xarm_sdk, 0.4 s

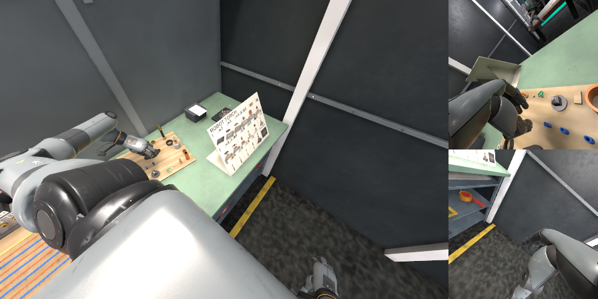R 294 -197 834, 1 1 -100, 100 0 1, 96, tips 17 -13 122, 29 106 123, 6 107 125, -18 107 121. L 209 656 910, 21 3 -98, -56 82 -10, 21, tips 17 -28 123, 25 -66 125, 6 -65 124, -13 -40 67. Base. Head 40 52. Camera 110 49 1546, 47 40 -78, 64 -77 0
right.set_servo_cartesian([294.5, -197.0, 833.7, 179.6, -0.4, 90.0])
right.set_gripper_position(850)
right.move_thumb(16.8, -12.8, 121.9)
right.move_index(29.1, 106.0, 123.5)
right.move_middle(5.6, 107.0, 124.6)
right.move_ring(-18.0, 106.8, 121.1)
left.set_servo_cartesian([209.2, 655.6, 910.1, -174.4, 10.9, -144.8])
left.set_gripper_position(184)
left.move_thumb(16.9, -28.2, 123.1)
left.move_index(25.2, -65.8, 124.5)
left.move_middle(5.6, -65.3, 124.2)
left.move_ring(-13.1, -39.9, 66.6)
base.move(0.0, 0.0, 0.0)
head.move(40.0, 51.6)

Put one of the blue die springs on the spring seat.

right.set_servo_cartesian([293.5, -197.0, 834.1, 179.6, -0.4, 90.0])
right.move_thumb(16.8, -12.7, 121.9)
right.move_index(29.1, 105.9, 123.5)
left.set_servo_cartesian([209.2, 659.0, 890.8, -174.4, 10.9, -144.8])
left.set_gripper_position(185)
left.move_thumb(17.0, -28.8, 123.1)
left.move_index(25.2, -66.1, 124.5)
left.move_middle(5.6, -65.0, 124.2)
left.move_ring(-13.1, -40.4, 66.6)
